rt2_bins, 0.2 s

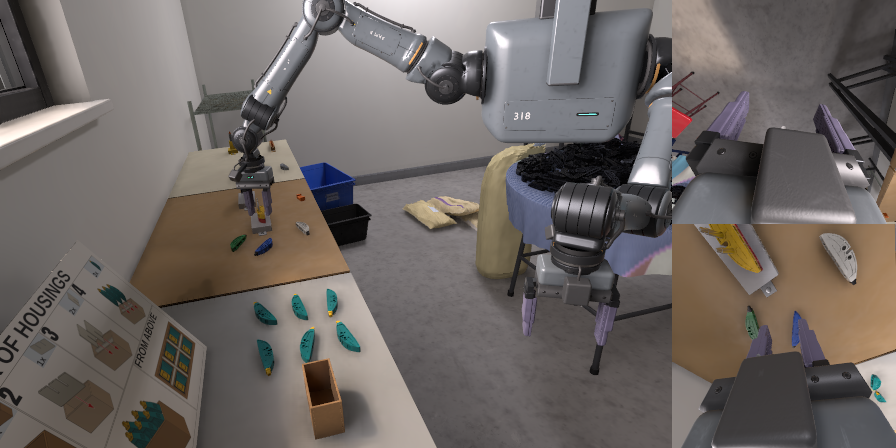R 194 -745 96, 0 0 -100, -16 99 0, 40. L 547 -20 73, 0 0 -100, 0 -100 0, 94. Base. Camera 1158 -165 532, -85 -31 -41, -31 95 -8

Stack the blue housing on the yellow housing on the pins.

0 155 144 121 128 128 102 146 128 128 128 128 128 128 0 128 128 128
